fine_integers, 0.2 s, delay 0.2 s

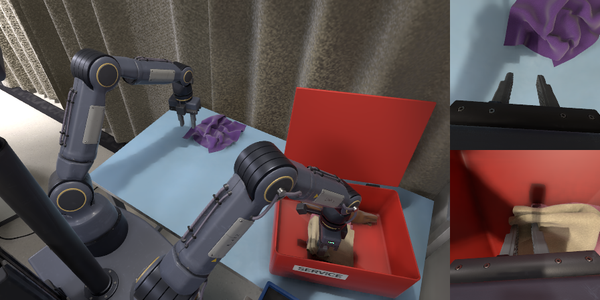R 463 -404 43, -12 -6 -99, 88 45 -14, 20. L 541 236 126, 1 -3 -100, 40 -92 3, 38. Base. Camera -22 -437 868, 53 45 -72, 65 -76 0
46342,-40385,4309,-16030,-26108,1821,2038,54080,23641,12573,30473,6326,67,3815,0,0,0

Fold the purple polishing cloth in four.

46107,-39959,4326,-16031,-26099,1812,2038,55570,26883,11086,30756,6048,104,3815,-2,3,-2
